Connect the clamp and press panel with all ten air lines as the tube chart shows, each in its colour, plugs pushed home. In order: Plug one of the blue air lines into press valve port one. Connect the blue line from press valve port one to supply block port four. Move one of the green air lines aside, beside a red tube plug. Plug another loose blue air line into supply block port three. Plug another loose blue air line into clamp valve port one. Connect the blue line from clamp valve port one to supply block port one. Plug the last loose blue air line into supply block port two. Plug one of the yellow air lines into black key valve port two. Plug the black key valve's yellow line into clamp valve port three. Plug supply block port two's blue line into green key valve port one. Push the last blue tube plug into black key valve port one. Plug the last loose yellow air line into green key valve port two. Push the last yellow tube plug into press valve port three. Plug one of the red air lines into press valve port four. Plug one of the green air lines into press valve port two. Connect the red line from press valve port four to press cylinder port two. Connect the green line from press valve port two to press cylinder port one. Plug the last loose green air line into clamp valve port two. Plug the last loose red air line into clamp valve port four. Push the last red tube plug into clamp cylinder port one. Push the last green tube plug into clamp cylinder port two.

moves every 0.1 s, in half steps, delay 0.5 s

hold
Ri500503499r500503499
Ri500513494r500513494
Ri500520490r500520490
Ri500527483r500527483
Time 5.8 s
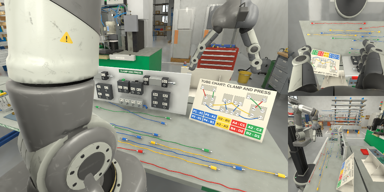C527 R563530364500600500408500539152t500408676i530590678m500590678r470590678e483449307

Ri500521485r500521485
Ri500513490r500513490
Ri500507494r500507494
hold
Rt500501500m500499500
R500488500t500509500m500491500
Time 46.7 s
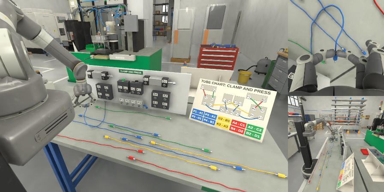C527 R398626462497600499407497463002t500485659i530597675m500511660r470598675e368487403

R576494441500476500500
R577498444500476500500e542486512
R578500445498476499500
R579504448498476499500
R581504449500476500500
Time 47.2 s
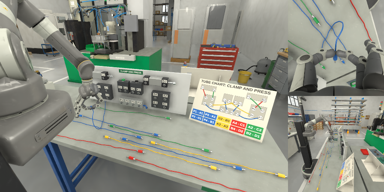C527 R416620443497600498416496446002t500485659i530595677m500511660r470594676e375473401

R582506447500476500500
R581506449500476500500
R581506449498478499500
R581508449498480499500e554512519
R581508449500480500500e557516518
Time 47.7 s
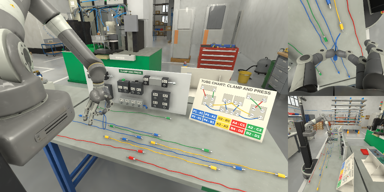C527 R435620430497600498429496429002t500485659i530594677m500511660r470594676e389469405

R582508450501482498500
R581508451501486498500
R581508451500488500500
R582510450
R581510451
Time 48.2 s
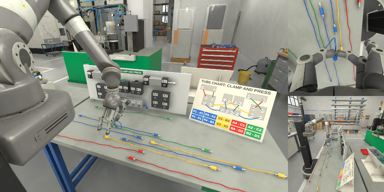C527 R460622414498600497448496415002t500485659i530594677m500511660r470594676e406470410

R579508452
R575506454
R567506459e552524499
R556506466
R541504476
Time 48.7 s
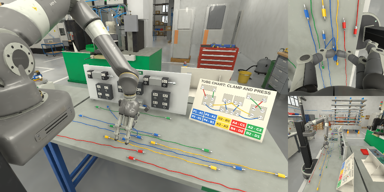C527 R483625400498600497457496410002t500485659i530594677m500511660r470594676e425475413

R529502483499500497500
R515502491
R506500499
R502500501
hold
